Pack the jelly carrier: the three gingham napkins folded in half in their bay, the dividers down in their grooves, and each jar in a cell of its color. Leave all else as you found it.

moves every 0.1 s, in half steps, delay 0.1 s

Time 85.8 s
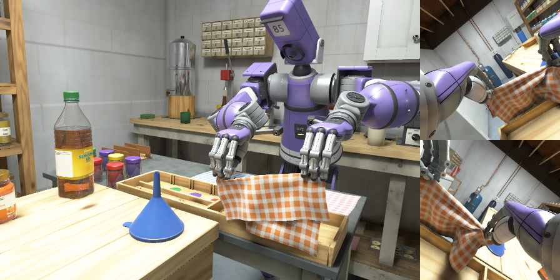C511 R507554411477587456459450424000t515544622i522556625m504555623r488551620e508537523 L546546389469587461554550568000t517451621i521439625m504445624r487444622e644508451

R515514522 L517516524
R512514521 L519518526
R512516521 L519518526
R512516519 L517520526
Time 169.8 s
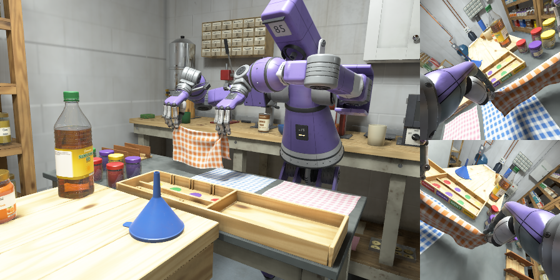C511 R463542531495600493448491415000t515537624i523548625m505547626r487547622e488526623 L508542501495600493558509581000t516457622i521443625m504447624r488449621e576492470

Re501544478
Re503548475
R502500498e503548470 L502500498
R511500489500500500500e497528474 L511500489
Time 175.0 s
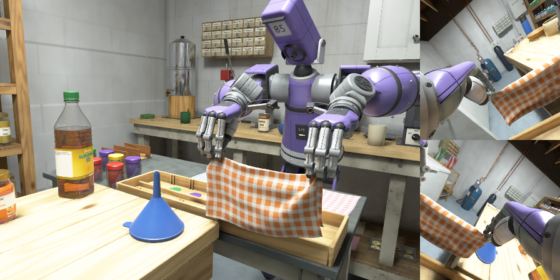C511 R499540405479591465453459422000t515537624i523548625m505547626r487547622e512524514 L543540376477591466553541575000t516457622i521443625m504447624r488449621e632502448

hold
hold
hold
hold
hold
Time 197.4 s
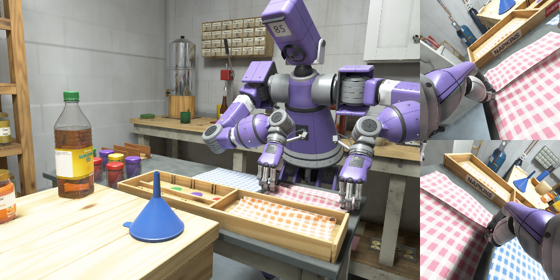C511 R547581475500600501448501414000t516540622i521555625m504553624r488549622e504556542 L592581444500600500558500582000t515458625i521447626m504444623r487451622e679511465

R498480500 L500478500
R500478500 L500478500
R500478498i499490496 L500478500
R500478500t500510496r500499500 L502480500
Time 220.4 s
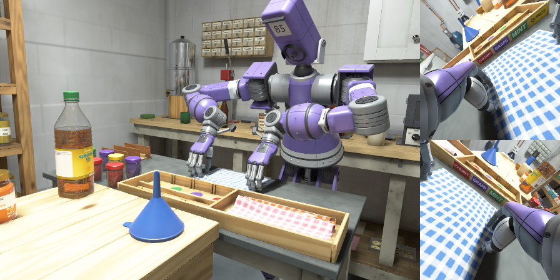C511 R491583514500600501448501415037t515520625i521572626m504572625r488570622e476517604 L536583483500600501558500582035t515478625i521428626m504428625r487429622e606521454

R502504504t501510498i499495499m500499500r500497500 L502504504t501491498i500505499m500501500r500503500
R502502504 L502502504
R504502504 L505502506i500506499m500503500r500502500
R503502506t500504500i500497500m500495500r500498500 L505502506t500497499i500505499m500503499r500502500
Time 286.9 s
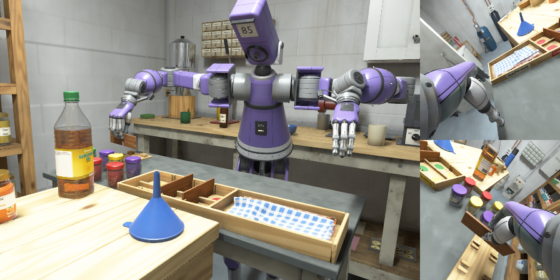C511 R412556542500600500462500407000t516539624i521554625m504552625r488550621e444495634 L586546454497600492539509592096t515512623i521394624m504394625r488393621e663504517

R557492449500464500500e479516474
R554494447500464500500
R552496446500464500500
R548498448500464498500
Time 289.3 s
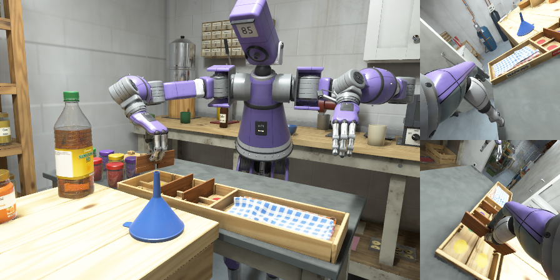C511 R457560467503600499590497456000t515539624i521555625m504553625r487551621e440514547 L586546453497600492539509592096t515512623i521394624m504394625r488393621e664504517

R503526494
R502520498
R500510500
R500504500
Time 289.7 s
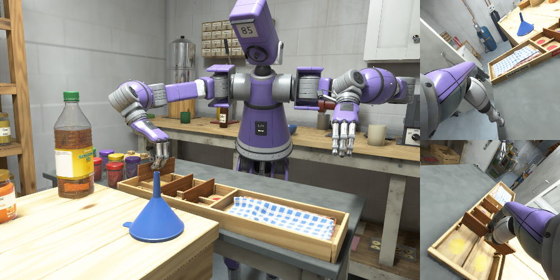C511 R457564466502600499590498457000t515539624i521555625m504553625r487551621e441516546 L586546454497600492539509592096t515512623i521394624m504394625r488393621e663504517

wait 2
R500502500502498498500
R498504500
R498506500504496496500
R500506498504494496500
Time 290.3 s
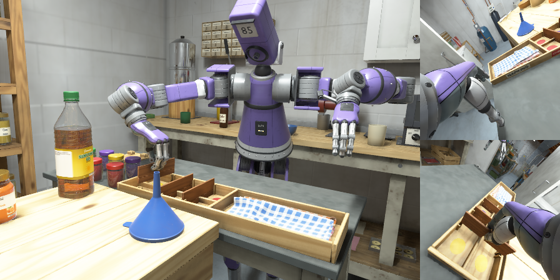C511 R457565466503600500591497458000t515539624i521555625m504553625r487551621e442517545 L586546454497600492539509592096t515512623i521394624m504394625r488393621e664504517

R500506498
R500504500502496498500t499519492m500497499r500499499
hold
R500500500
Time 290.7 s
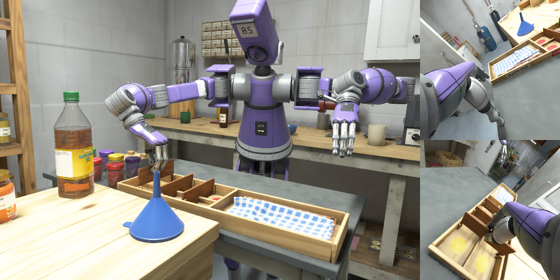C511 R457566466506600502592495461000t515539624i521555625m504553625r487551621e443517543 L586546454497600492539509592096t515512623i521394624m504394625r488393621e664504517

hold
hold
R500500500498502502500
hold
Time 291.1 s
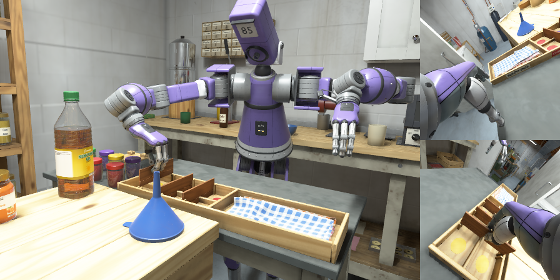C511 R457566466506600502592495461000t515539624i521555625m504553626r487552621e443517543 L586546454497600492539509592096t515512623i521394624m504394625r488393621e664504517

R498502500498504500500
R498502500498506498500
R500504500
R500508500
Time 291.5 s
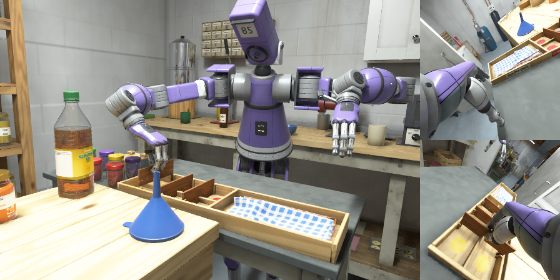C511 R457566466506600500591495458000t515539624i521555625m504553626r487552621e442518544 L586546454497600492539509592096t515512623i521394624m504394625r488393621e664504517

R500512500
R500512500
R500512500
R500508500
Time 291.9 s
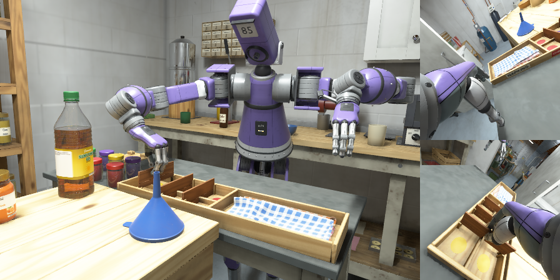C511 R457568466506600500591495458000t515539624i521555625m504553626r487552621e442519544 L586546454497600492539509592096t515512623i521394624m504394625r488393621e664504517

R500506500
hold
hold
hold
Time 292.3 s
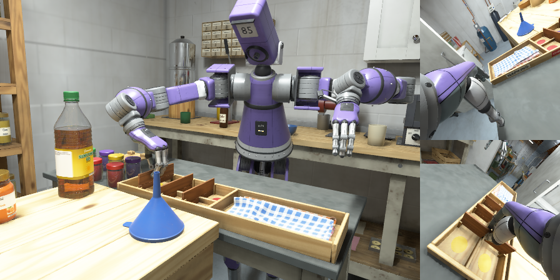C511 R457569466506600500591495458000t515539624i521555625m504553626r487552621e442519544 L586546454497600492539509592096t515512623i521394624m504394625r488393621e664504517

R500502500
R500506500
R500510500
R500512500
R500514500t498519493m501495498
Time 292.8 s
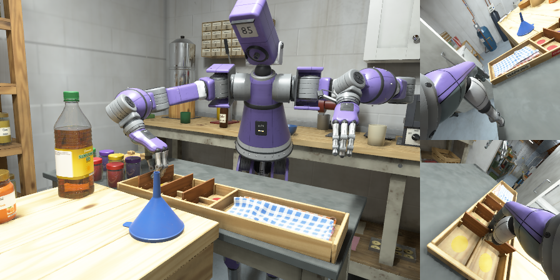C511 R457571466506600500591495458000t515539624i521555625m504553626r487552621e443520544 L586546454497600492539509592096t515512623i521394624m504394625r488393621e664504517

R500514500
R500514500
R500514500
R500510500
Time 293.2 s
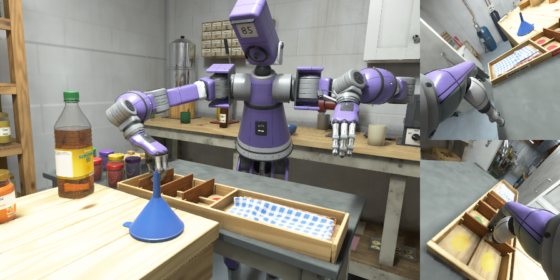C511 R457574466506600500591495458000t514539624i521555625m505553626r487552621e443521544 L586546454497600492539509592096t515512623i521394624m504394625r488393621e664504517

R500506500
R500504500
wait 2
Rt499510497i500494498m500498499r500499500
R498502500t499500500i500499500m500499500r500500501
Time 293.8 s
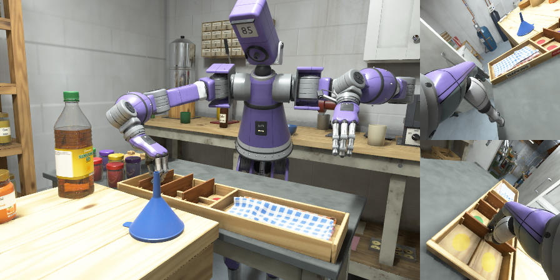C511 R457575466506600500591495458000t514539625i521555625m505553626r487552621e443522544 L586546454497600492539509592096t515512623i521394624m504394625r488393621e664504517

Rt500499500i500501500m500501500r500501500
R498500500t500499500i500502500m500502500r500502500
Rt500498500i500502500m500503500r500503499
R500500500t500498500i500503500m500503500r500503500
Rt500492500i500509500m500509500r500509500
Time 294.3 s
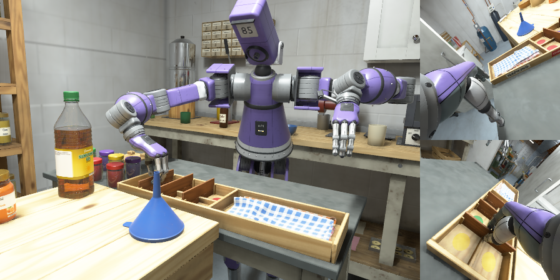C511 R457575466506600500591495458005t514537625i521558626m505556626r487554621e443522544 L586546454497600492539509592096t515512623i521394624m504394625r488393621e664504517

Rt500490499i500511499m500511499r501510500
Ri500508500r500510500
Rr500507500
Rt501498500
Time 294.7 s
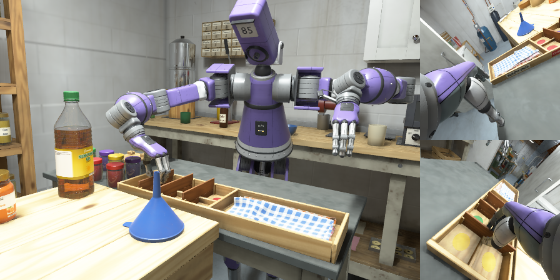C511 R457575466506600500591495458025t514527624i521568625m504567625r487565621e443522544 L586546454497600492539509592096t515512623i521394624m504394625r488393621e664504517

hold
R500498500
R500486500e496486502
R500472500
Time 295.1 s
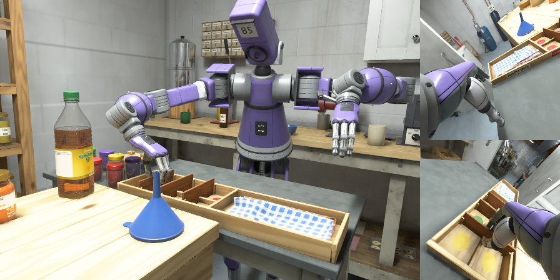C511 R457574466506600500591495458027t515526624i521568626m504568625r487568621e443521544 L586546454497600492539509592096t515512623i521394624m504394625r488393621e664504517

R500466500
R500470500
R500480500
hold
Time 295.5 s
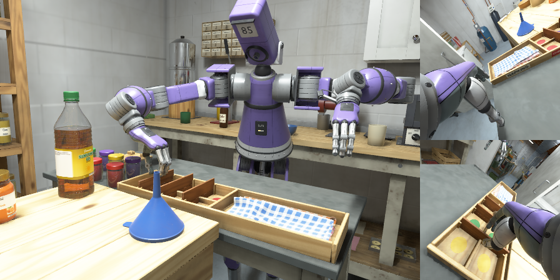C511 R457568466506600500591495458027t515526624i521568626m504568625r487568621e442518544 L586546454497600492539509592096t515512623i521394624m504394625r488393621e664504517

hold
hold
R497492506500508502500t500494500i500505500m500506500r500506500
R493484513500516502500t500489500i500511500m500511500r500512500
R488474519500526504500t500484500i500516500m500516500r501514500
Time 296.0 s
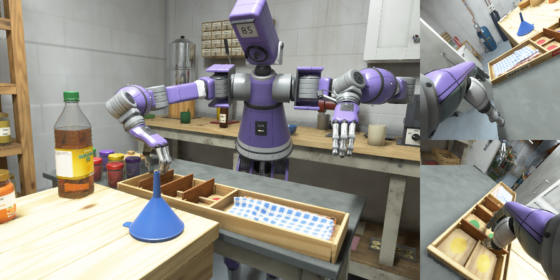C511 R457567466505600500589496455031t515524624i521570626m504570625r487571621e440517548 L586546453497600492539509592096t515512623i521394624m504394625r488393621e664504517

R485470524500532504500t500483500i500517500m500516500r500516500
R485468526500536504500r500512500
R485472526502538504500r500507500
R485480526502536504500
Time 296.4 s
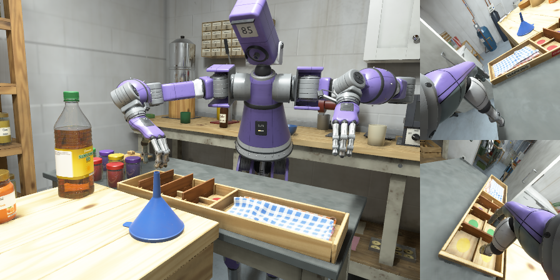C511 R454561471502600499576498436067t515506624i521588626m504588625r487588621e434514559 L586546454497600492539509592096t515512623i521394624m504394625r488393621e664504517

R483486526500536502500
R481490528500536502500e482480556
R479494529500538500500
R479494529500538500500
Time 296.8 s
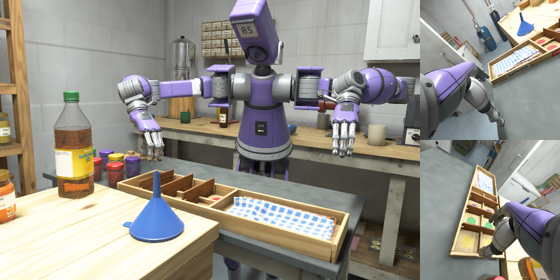C511 R450558477499600500557500418069t515505624i521589626m504588625r488589621e430510569 L586546454497600492539509592096t515512623i521394624m504394625r488393621e664504517

R479498529500536500500
R479496529500536500500
R477498529500536500500
R477498529500536500500
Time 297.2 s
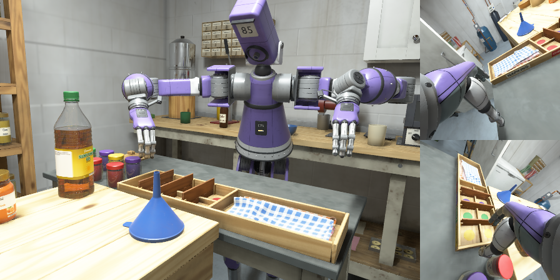C511 R445557482500600500534500406069t515505624i521589626m504588625r488589621e428509579 L586546454497600492539509592096t515512623i521394624m504394625r488393621e664504517

R477498529500538500500
R477498529500538500500
R477498529500538500500
R479500527500536500500
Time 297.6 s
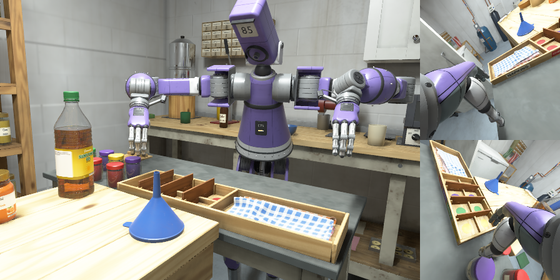C511 R441557488500600500508500400069t515505624i521589626m504588625r488589621e428508587 L586546454497600492539509592096t515512623i521394624m504394625r488393621e664504517

R481500524500536500500
R480502522500538500500
R480504522500536500500
R480508522500536500500
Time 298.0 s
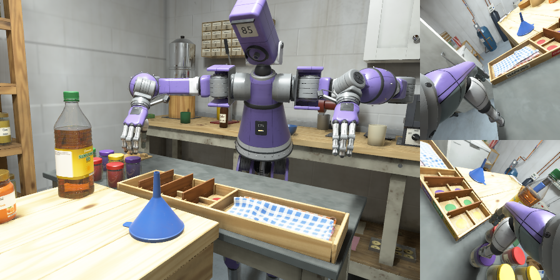C511 R436557493500600500481500402069t515505624i521589626m504588625r488589621e428507592 L586546454497600492539509592096t515512623i521394624m504394625r488393621e664504517

R480510520500536500500
R482512518500538500500
R482512518502536500500
R486510516502530500500
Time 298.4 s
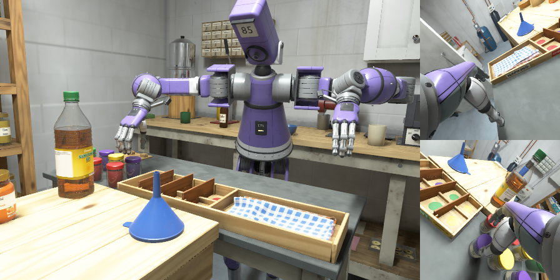C511 R432559497500600500456500410069t515505624i521589626m504588625r488589621e428507594 L586546454497600492539509592096t515512623i521394624m504394625r488393621e664504517

R491508511500520500500
R494504505
hold
R500500500500500500500
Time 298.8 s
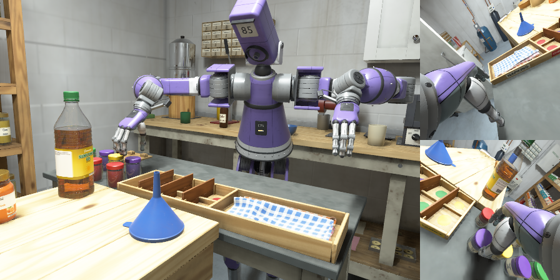C511 R430560499500600500445500416069t515505624i521589626m504588625r488589621e428507594 L586546454497600492539509592096t515512623i521394624m504394625r488393621e663504517

hold
hold
R500508500
R500514500
R500522500
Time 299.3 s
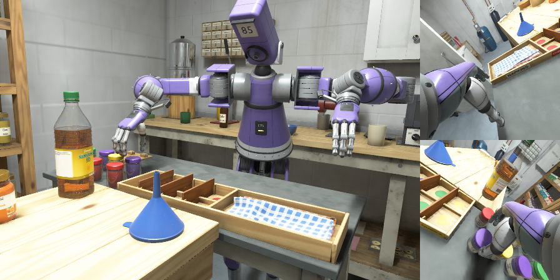C511 R431562499500600500445500416069t515505624i521589626m504588625r488589621e428508594 L586546454497600492539509592096t515512623i521394624m504394625r488393621e663504517

R500526500
R500528500
R500530500
R500524500
